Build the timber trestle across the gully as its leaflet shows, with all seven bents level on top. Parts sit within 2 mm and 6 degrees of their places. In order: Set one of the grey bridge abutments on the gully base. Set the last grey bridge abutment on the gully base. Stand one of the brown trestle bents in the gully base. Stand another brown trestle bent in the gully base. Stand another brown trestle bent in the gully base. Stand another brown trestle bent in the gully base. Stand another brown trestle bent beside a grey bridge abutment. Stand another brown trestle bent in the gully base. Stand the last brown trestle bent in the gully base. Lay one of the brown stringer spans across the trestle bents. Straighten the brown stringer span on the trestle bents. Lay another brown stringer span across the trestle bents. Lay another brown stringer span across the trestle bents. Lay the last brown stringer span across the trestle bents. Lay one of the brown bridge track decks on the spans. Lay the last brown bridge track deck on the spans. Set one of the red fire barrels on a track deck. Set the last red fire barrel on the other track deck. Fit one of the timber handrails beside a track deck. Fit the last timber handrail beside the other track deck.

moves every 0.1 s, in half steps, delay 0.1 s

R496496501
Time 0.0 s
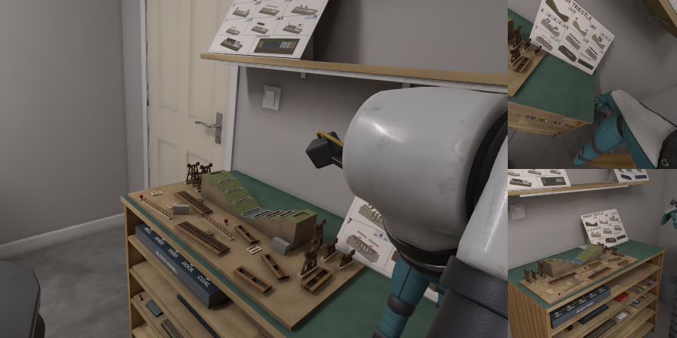C519 R546558306500600500589500546096t515488623i521606624m504606625r487607622l472604602e498571252

Rm500498500
Ri498500500m500481499r500489501l500498501
Ri496500500m500456485r500458494l502476507
Ri495500500m502446462r502437467l506446496
Rm502461457r503452448l507440467
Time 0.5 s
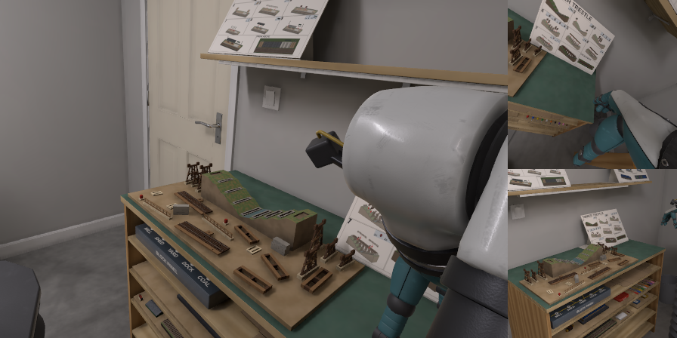C519 R546558306500600500589500546091t515488623i519605624m504582622r487588622l472596606e498571252

Ri498500500m502484471l505464455
Rr501497481l501491466
R498498502m500499494r500500496l500501485
Rm500500495r500500498l500501496
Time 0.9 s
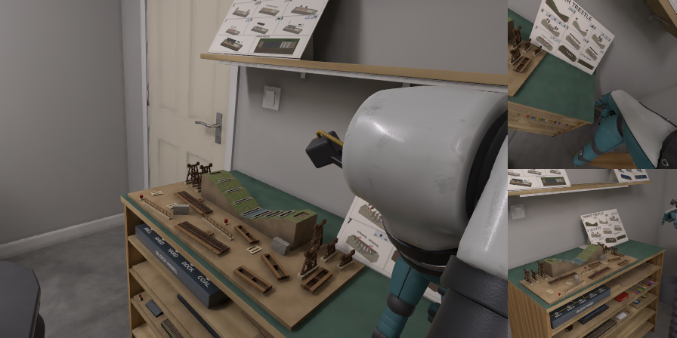C519 R546558306500600500589500546072t515488623i515605624m506543579r490540571l479538565e498571252

R498490502r500501496l500501498
R496474501e499478496
R496456501r500500498e497460496
R496444501e495446495
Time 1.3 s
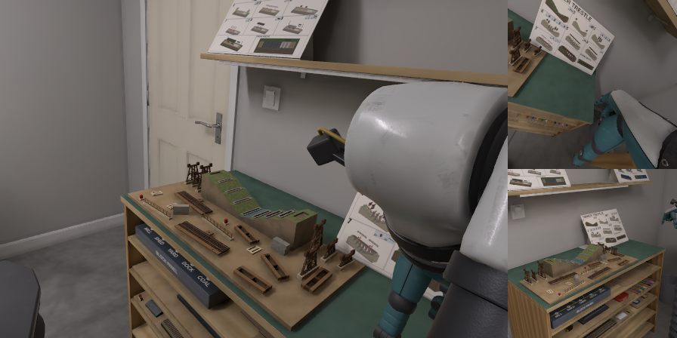C519 R546557306499600500589500546072t515488623i515606624m506543574r490540567l478539560e499570252

R496450501e493450495
R496462503e491458493
R498480502
hold
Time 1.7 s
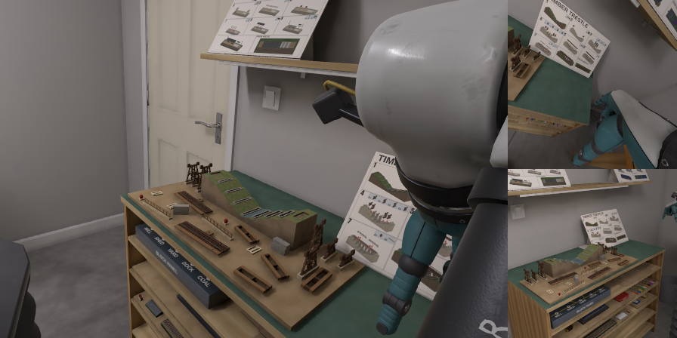C519 R546547306500600500589500546072t515488623i515606624m506543574r490540566l478539560e498560252

hold
hold
hold
hold
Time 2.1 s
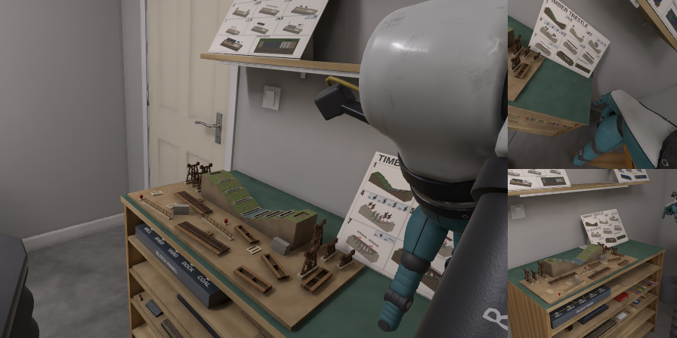C519 R546547306499600500589500546072t515488623i515606624m506543574r490540566l478539560e497559252

B500501501
B501506506
B503515515
B504524524
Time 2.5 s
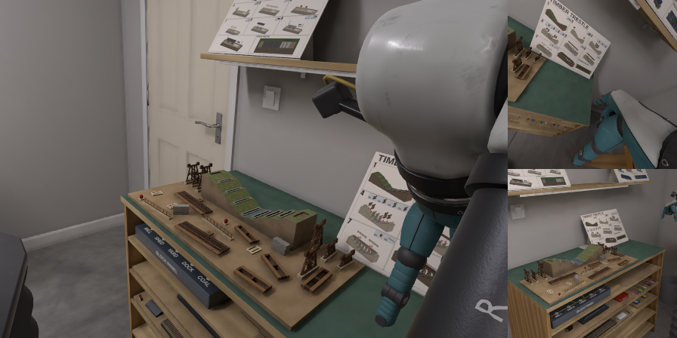C519 R546547308499600501588500547072t515488623i515606624m506543574r490540566l478539560e497559254

B505532532
B506540540
B507548548
B508554554
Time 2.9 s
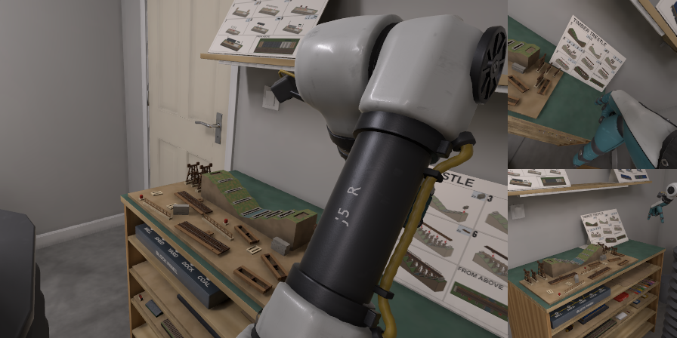C519 R537547337499600500583500556072t515488623i515606624m506543574r490540566l478539560e495559275

B508560559
B508563563
B508567568
B509570570
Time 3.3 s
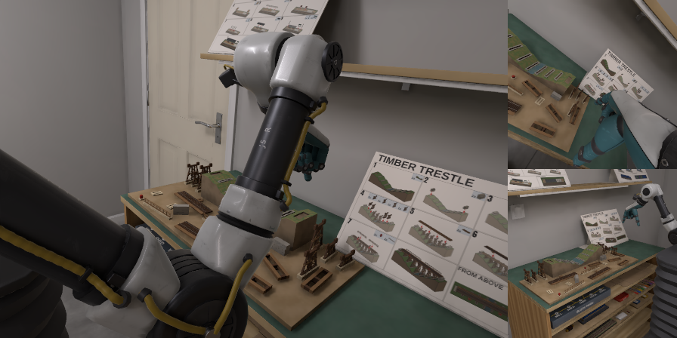C519 R517547382499600500572500570072t515488623i515606624m506543574r490540566l478539560e487559311

B509571571
B509571571
B509570570
B508566566
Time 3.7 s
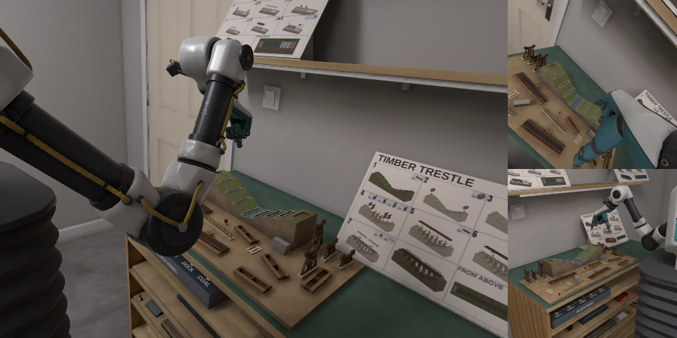C519 R483547430500600500556500583072t515488623i515606624m506543574r490540566l478539560e469559354

B508565564
B508558558
B507554554
B506546547
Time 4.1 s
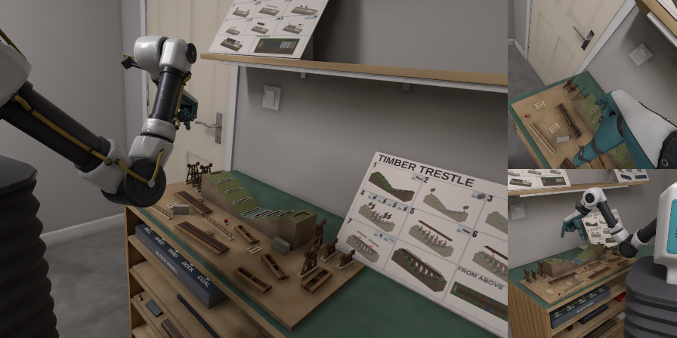C519 R445547464500600500539500592072t515488623i515606624m506543574r490540566l478539560e446559388

B506540540
B505533533
B504523524
B503514514
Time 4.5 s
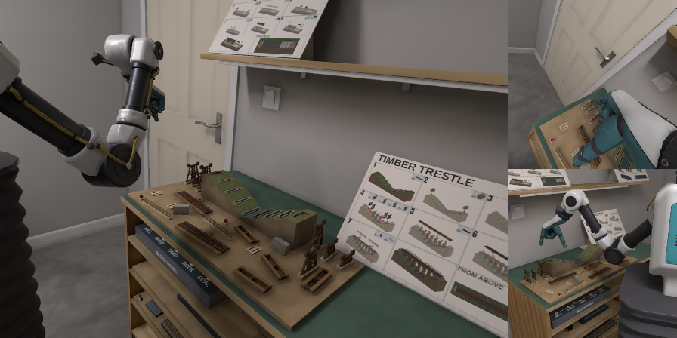C519 R420547482500600500529500596072t515488623i515606624m506543574r490540566l478539560e427559407

B501506506
hold
hold
hold
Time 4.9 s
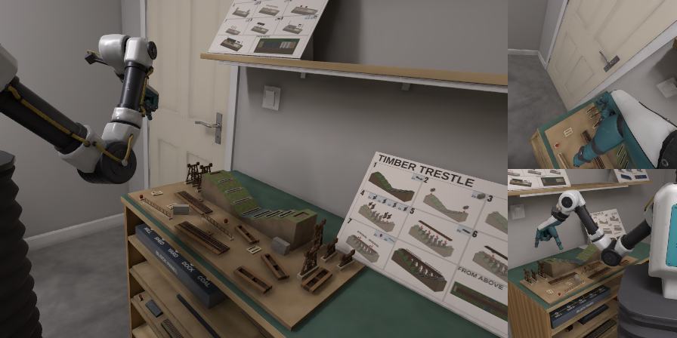C519 R416547484500600500527500596072t515488623i515606624m506543574r490540566l478539560e423559411

hold
hold
hold
hold
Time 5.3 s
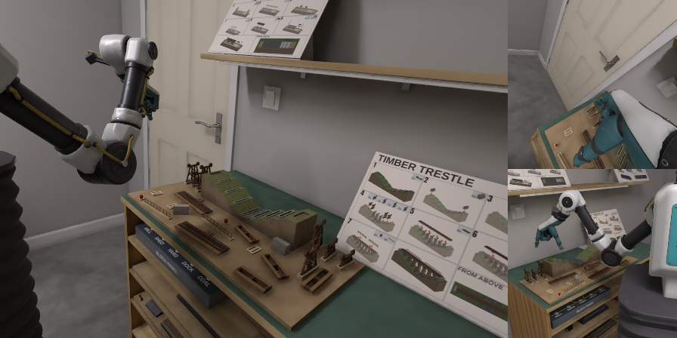C519 R416547484500600500527500596072t515488623i515606624m506543574r490540566l478539560e422559412

hold
hold
hold
R494496501502500502500
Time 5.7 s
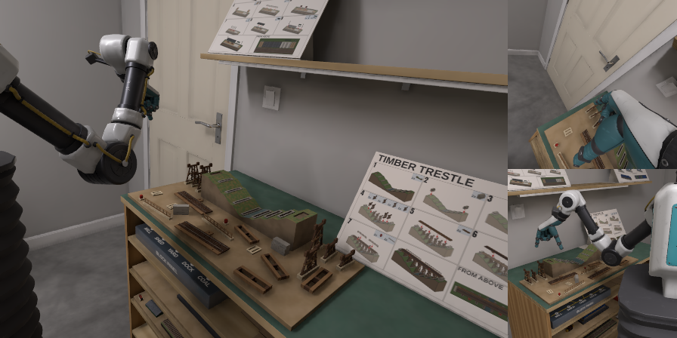C519 R416547484499600500527500596072t515488623i515606624m506543574r490540566l478539560e422559411

R490496504503502504500
R489496506505504507500
R487496510508506509500
R488496512510506513500
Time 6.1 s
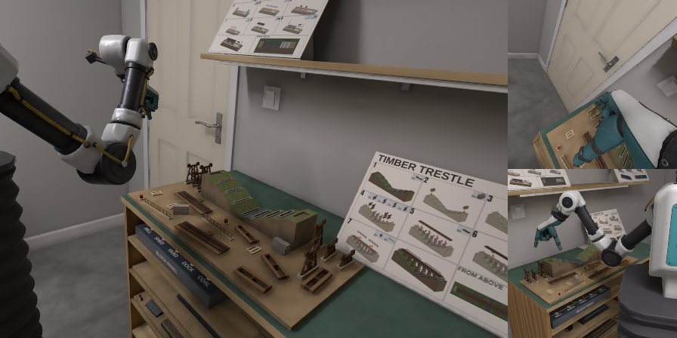C519 R415547485496600502529499596072t515488623i515606624m506543574r490540566l478539560e422559411

R484496513512506514500
R480496515513508518500
R476494516516510522500
R475492518516510526500
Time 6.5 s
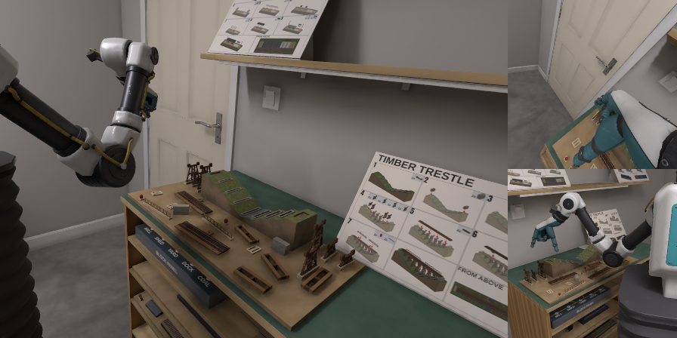C519 R412547488486598510534495594072t515488623i515606624m506543574r490540566l478539560e422560410

R473488519517510530500
R471486521518512534500
R469484521520514537500
R469482519519514543500
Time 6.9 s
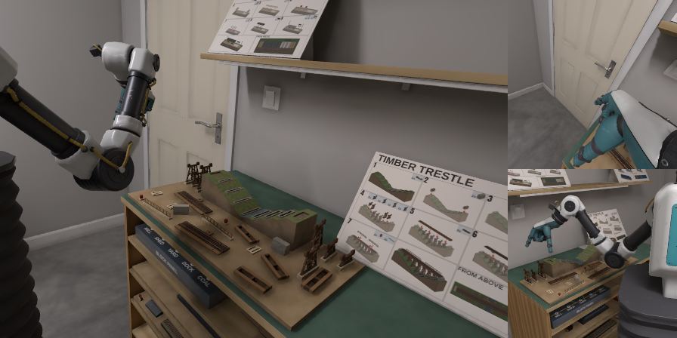C519 R406545493467592523542492590072t515488623i515606624m506543574r490540566l478539560e422562408

R467476520520514547500
R468472517519514552500
R468468517519516558500
R470462515518516562500
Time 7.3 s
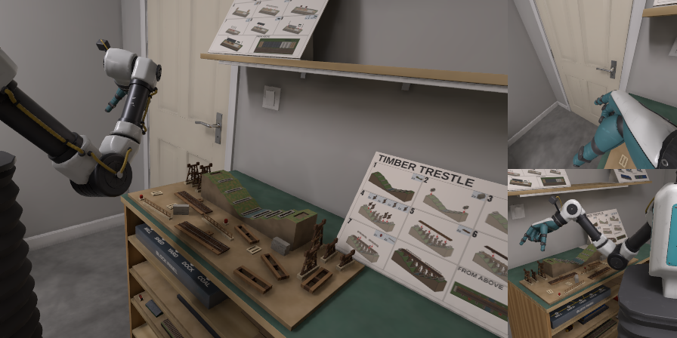C519 R399540498443573538553497585072t515488623i515606624m506543574r490540566l478539560e422564405

R474458512517516568500
R477454510516514572500
R485452507512514577500
R492448503511514583500
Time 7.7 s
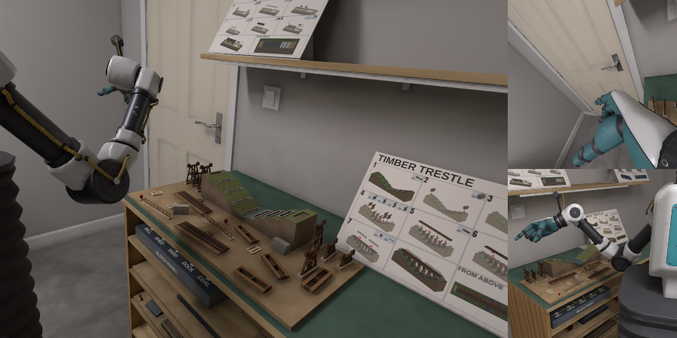C519 R394531501422537551559514580072t515488623i515606624m506543574r490540566l478539560e422566401

R500446500510514588500
R510446498508512590500
R521446495507510594500
R533448493506508598500
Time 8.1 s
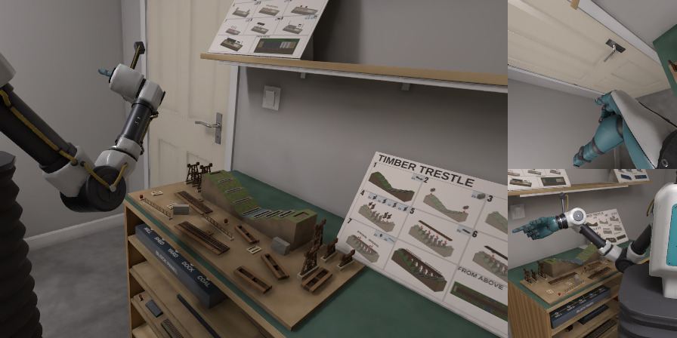C519 R395519501420486559549543576072t515488623i515606624m506543574r490540566l478539560e422568396

R545454491504508603500
R557458489505506607500
R566466485505504609500
R576474484505502609500
